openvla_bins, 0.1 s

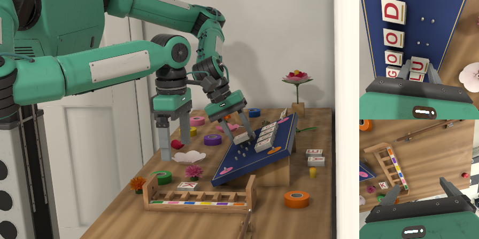R -7 59 1298, 7 97 25, -34 25 -91, 110. L 177 46 1728, 47 88 13, -85 40 33, 45. Base. Camera 578, -8 -97 -25

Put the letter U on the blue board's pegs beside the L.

128 128 128 128 128 128 255 129 131 128 128 128 128 82 128 128 128
